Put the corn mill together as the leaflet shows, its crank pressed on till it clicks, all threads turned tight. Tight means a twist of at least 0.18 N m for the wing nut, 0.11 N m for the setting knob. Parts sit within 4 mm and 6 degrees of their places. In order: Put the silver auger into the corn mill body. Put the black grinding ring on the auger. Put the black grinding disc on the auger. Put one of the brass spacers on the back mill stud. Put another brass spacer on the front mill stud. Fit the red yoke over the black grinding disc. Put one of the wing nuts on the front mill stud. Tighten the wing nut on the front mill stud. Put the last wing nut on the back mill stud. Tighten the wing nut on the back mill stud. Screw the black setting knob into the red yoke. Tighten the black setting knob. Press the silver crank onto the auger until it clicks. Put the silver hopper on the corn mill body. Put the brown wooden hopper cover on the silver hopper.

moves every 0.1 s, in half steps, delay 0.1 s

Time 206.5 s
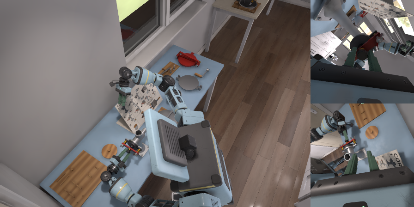C553 R435798473482582445432530567028e512790512 L445849414555498583451418530032e478845325

L503484497
L479504513
L467520521
L479522513
L499514502
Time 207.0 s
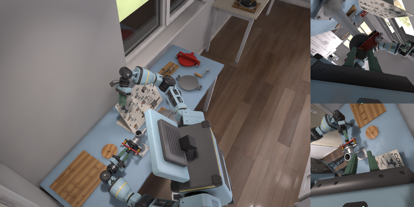C553 R436798473482582445432530567028e512790512 L443850415556498583452418531032e477843326

L520498489
L530480480
L524476484
L506482496
L480502511
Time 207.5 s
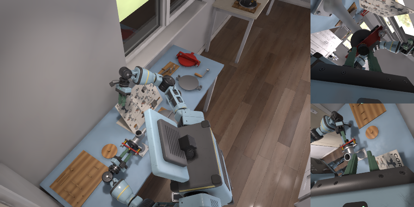C553 R435798473482582445432530567028e512790512 L447847412555498583451418531032e479848321

L467522521
L476524516
L497516503500498500500
L520498489
L532478481
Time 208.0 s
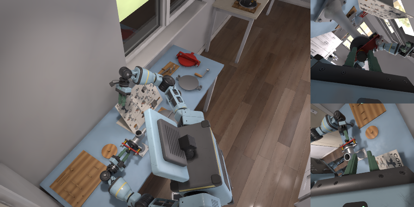C553 R435799474482582445432530567028e512790512 L443851415556498583451418531032e477843327

L526476485
L506484496
L480502511
L468518519
L482514512
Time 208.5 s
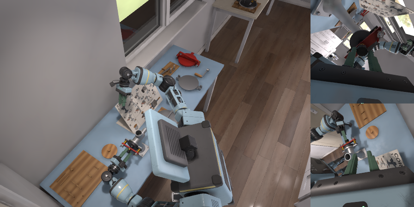C553 R436798473482582445432530567028e512790512 L445848413556498583451418531032e478846323

L504502500
L511496494
hold
hold
hold
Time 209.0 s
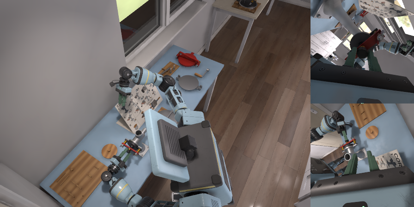C553 R436798473482582445432530567028e512790512 L445849414555498583451418531032e478846323

L489508506
L483514510
L491512507
L503508499
L518492488
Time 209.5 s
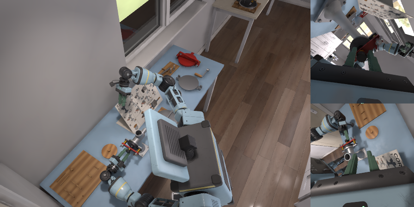C553 R435798473482582445432530567028e512790512 L443851415555498583451418531032e477843327

L533476479
L527474483
L506482496
L479504513
L467522521
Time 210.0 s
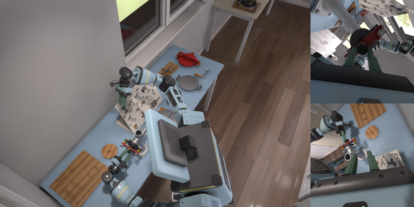C553 R436798473482582445432530567028e512790512 L447847412555498583451418531032e478847321

L478524517
L497516503
L518498488
L531478478e520542458
L527474483
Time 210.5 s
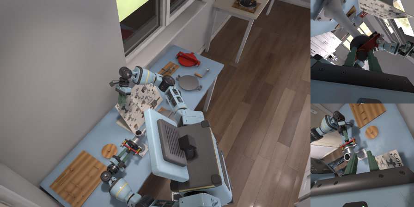C553 R435799474482582445432530567028e512790512 L445849414555498584451418531033e477845325

L506482496
L479504513
L467520521
L482514512
L505500498
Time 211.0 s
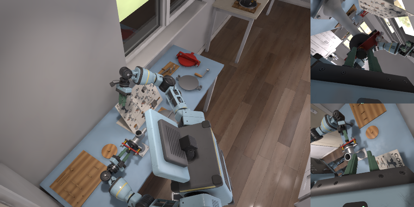C553 R436798473482582445432530567028e513790512 L444849414556498583451418531033e477844326

L511496494
hold
hold
hold
L500500500500500500468
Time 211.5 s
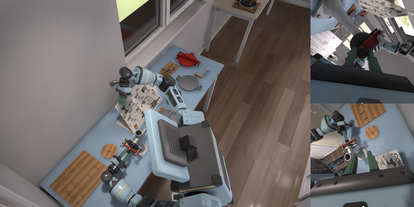C553 R436798473482582445432530567028e513790512 L445849414555498583451418531032e478846324

hold
hold
hold
L500500500504500506500
L500500500525500537500
L500500500500500500500
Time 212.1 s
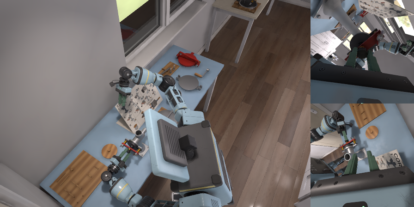C553 R435798473482582445432530567028e512790512 L445849414555498583452418530028e478846324

hold
hold
hold
hold
L500500500508500512500
L500500500516500524500
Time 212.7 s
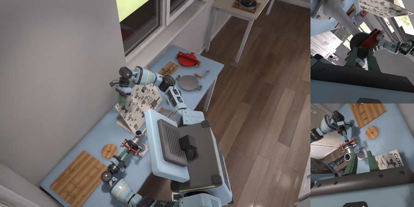C553 R435798473482582445432530567028e512790512 L445849414555498583452418530028e478846324

L500500500520500530500
L500500500520500530500
L500500500513500521500
L501500498507500509500
hold
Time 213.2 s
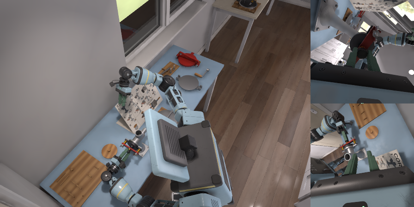C553 R435798473482582445432530567028e512790512 L445849414555498583470406518028e478846325

hold
L501500498501500503515
hold
hold
hold
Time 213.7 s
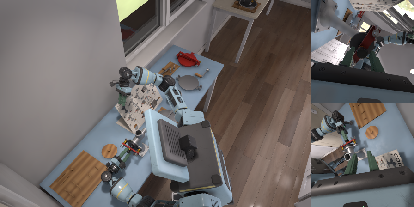C553 R436798473482582445432530567028e512790512 L445849414555499583472406517042e478846324

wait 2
L496500494
L489500485
L481498472499502502500
L476496464498502506500
L477492466494506513500
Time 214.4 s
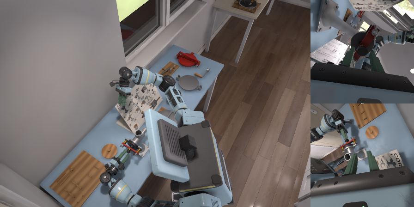C553 R436798473482582445432530567028e512790512 L444849411555499583472405517042e477845323

L483490478491510520500
L491486490489512526500
L497488497486514529500
L496486498485514530500
L494486498487514531500
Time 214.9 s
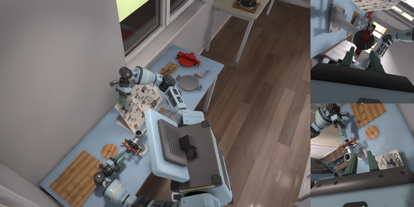C553 R436798473482582445432530567028e512790512 L439846405561517577493404527042e472836322

L493490497487512531500
L493490497486512529500
L493492497485512530500
L488494497485510530500
L487498494485510530500
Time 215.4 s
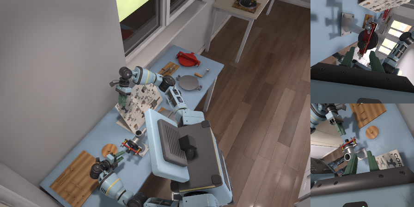C553 R436798473482582445432530567028e512790512 L438843405562541567520409537042e467825324

L487500494485510530500
L486500496485510530500
L485502496485508530500
L481504494484508532500
L480508491486508533500
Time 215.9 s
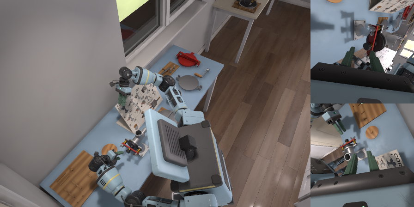C553 R436798473482582445432530567028e512790512 L434843404550568553551427546042e465817325

L481510494487506531500
L482512492488504528500
L483508495492504523500
L489506495496504515500
L494504498
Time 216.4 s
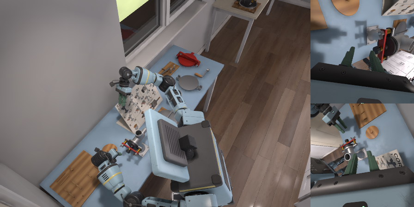C553 R436798473482582445432530567028e512790512 L430845402532585543570449550042e464813323

hold
hold
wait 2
B500498498
B499496496
B499494494
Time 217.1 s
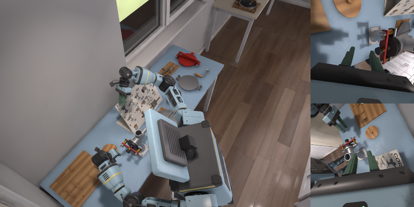C553 R436798473482582446433530567028e513790512 L429846402529586542572451550042e464813324

B498491493
B498489491
B497487489
B497486487
B496484485
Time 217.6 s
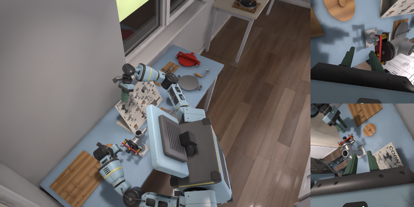C553 R440798482480582446435530569028e518790519 L431846411531586541573451547042e463813331

B496482484
B496479482
B496478480
B495476479
L504502511502500501500 B494474477
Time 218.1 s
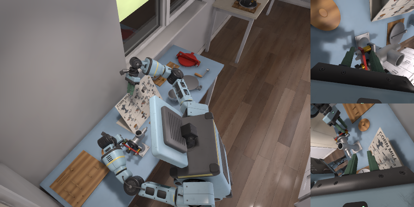C553 R449798500477582447439530573028e529790531 L435846428533587538576452544043e463813347

B494473476
B494471474
B493470473
B492468472
B492467471
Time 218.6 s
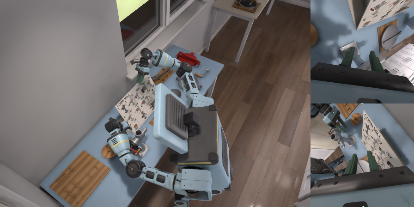C553 R464798524472582450446530579028e547790548 L445846455536586535580452536042e464813371

B492466469
B492465468
B492464467
B492463467
B492462466
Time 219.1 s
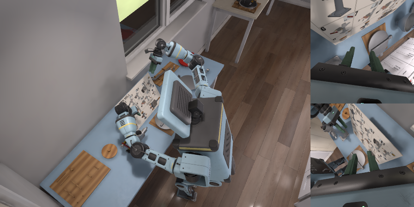C553 R485798549467582453455530584028e572790566 L458846483540586531583452527042e469813400

B491461466
B491460465
B491460464
B490460463
B490459464
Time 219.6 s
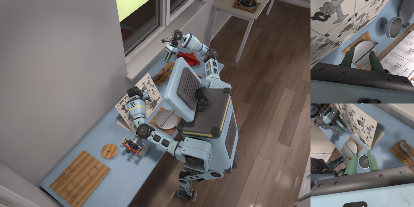C553 R516798580461582458467530589028e602790583 L480846518544586525586452515042e479813432

B491459464
B491459464
B490459463
B490459463
B491460464
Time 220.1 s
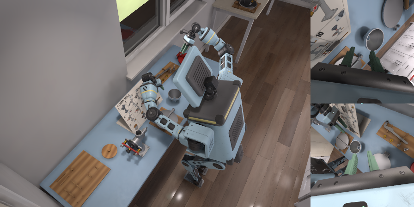C553 R550798606456582464480530593028e636790597 L506846549547586519588452503042e493813464

B491460464
B491460465
B491461465
B491462466
B491463466
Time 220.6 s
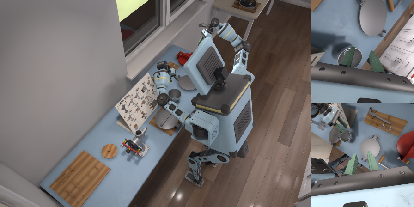C553 R583798624451582469491530595028e671790605 L533846574549586513587452493042e511813493

B492463467
B492464468
B492465469
B492467470
B493468472
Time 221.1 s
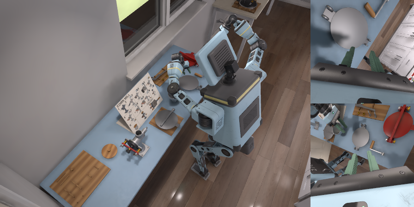C553 R622799640448582476504530595028e703790609 L565846597550586506586452481042e531813517

B493469473
B494471474
B494472475
B494474477
B494476478
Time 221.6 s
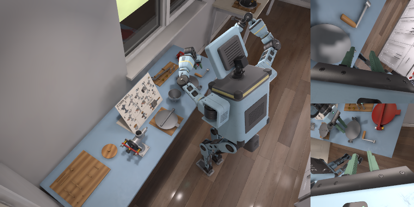C553 R653798648446582482513530594028e730790609 L592846611550586501583452472042e549813535

B495478480
B496479481
B496481483
B496483485
B497485487
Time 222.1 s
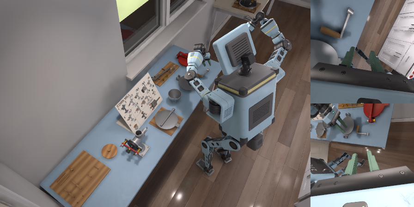C553 R675798652444582486520530593028e749790608 L612846619550586498581452466042e564813547

B498486488
B498489490
L499500502 B498491492
B498493494
B499495496
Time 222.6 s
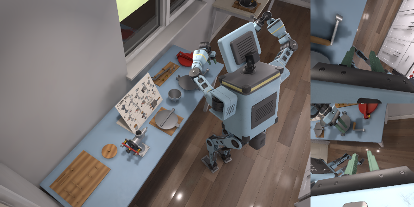C553 R688799654444582488524530592028e760790606 L623846624550586495580452463042e573813554

B500497498
hold
hold
hold
hold
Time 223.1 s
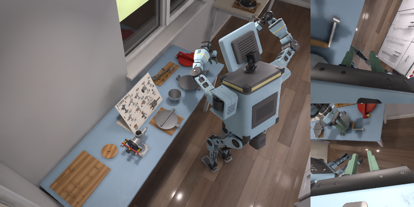C553 R691798654444582488525530592028e763790606 L625846624550586495579452462042e574813555

hold
hold
hold
L491504501505500504490
L482510501509502508500
L475520502515504515500
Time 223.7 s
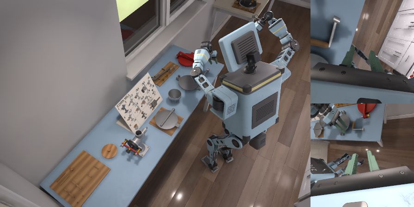C553 R691798654444582488525530592028e763790606 L625846624549587496580453462034e574813555

L470528504520506519500
L472538510525506522500
L475544513530506522500
L480554516532508518500
L480562517533510514500
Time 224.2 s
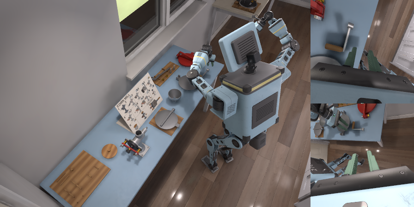C553 R691798654444582488525530592028e763790606 L618855626534593513584477451032e566816551

L480572522533510510500
L479572524531510504500
L485558520523508501500
L489540515515506500500
L494520508
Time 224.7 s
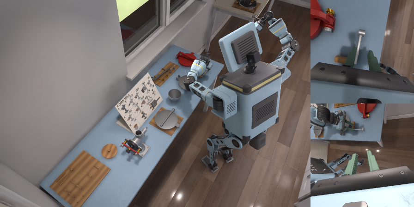C553 R691798654444582488525530592028e763790606 L613872632528589536581498441032e561827544

L497508501503500499500
hold
hold
L501506503
L504516506
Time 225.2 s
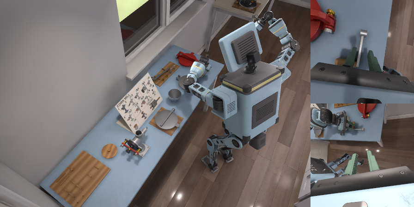C553 R691798654444582488525530592028e763790606 L612875633529587539580500440032e560829543

L507532509
L509544515500498500500
L509548515
L509544515500498500500
L507536514
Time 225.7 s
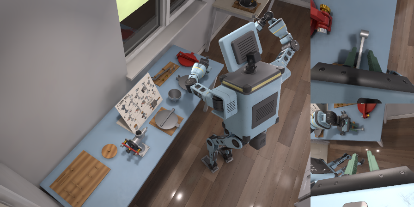C553 R691798654444582488525530592028e763790606 L614884636529587539581500441032e565832545

L507528509
L504516506
L502508505
hold
hold
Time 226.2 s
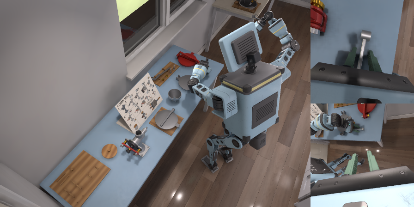C553 R691798654444582488525530592028e763790606 L615890638529587539581499441032e570834546

hold
L500502500500500500468
hold
hold
hold
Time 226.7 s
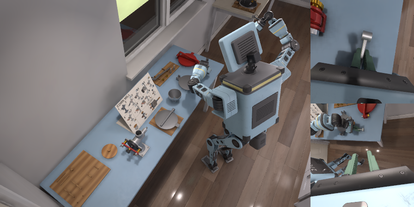C553 R691798654444582488525530592028e763790606 L615890638529587539581499441010e570834546

hold
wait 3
R492498492501496503518 L499492502
R483498480503490508500 L500482500
R470496463504484515500 L501458498
R458494450505478519500 L501442494501502498500
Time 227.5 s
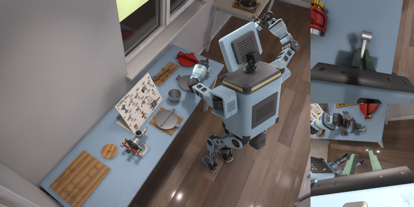C553 R689798652442581487521530593043e763791606 L615889638529587539581499441009e570833546

R453494443506474522500 L502432481503508493500
R449496441507472525500 L503434467506516487500
R447496440506472527500 L501440452508524482500
R448494439504470526500 L503446442509528478500
R448496439504470526500 L504450441510528476500
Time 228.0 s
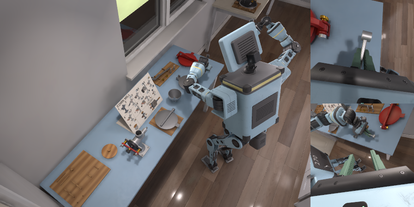C553 R678797639432570478496526596046e766793604 L616874633538584539576496435009e559831541

R447498440504470526500 L504448441510530476500
R447498440502470525500 L503448442510530476500
R447498440503470523500e486502513 L502446444513530475500
R449500441503472523500 L499446445513530475500
R450498439502470525500 L499446445513528475500
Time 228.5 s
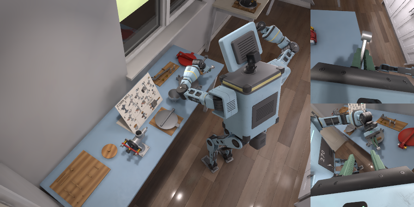C553 R662796621426553459462517591046e764795606 L616858616566567533552490415009e547835529

R449500441502470525500 L499446445513528475500
R448500443503470523500 L499446445513528475500
R449502441501470522500 L497444446513528475500
R449500441501468522500 L497444446513528475500
R450502444502468520500e447512532 L497444446513528475500
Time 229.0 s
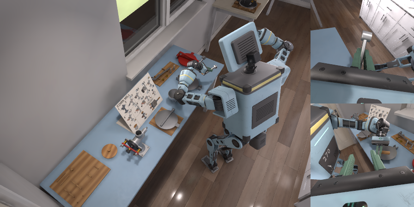C553 R648796606430539440436503577046e755798612 L615844601586546520526493404009e543839520

R450502444504470521500 L497444446513526475500
R450500444504470521500 L495444446513526475500
R448502443502468520500 L494444443514526473500
R447500445502468520500 L492444442514526473500
R447502447502468520500 L492446442514526473500
